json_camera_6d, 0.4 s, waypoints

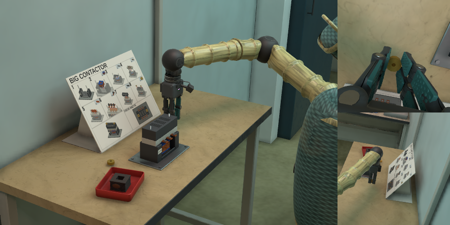R 13 11 2145, -2 92 40, -54 33 -77, 22. Camera 937, 1 -92 -40
{"arm": {"position": [0.013, 0.011, 2.145], "rotation": [0.839, 0.231, -0.492, -0.543, 0.327, -0.773], "gripper": 0.022}}

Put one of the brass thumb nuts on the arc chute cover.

{"arm": {"position": [0.008, -0.029, 2.061], "rotation": [0.992, 0.059, -0.109, -0.123, 0.396, -0.910], "gripper": 0.011}}
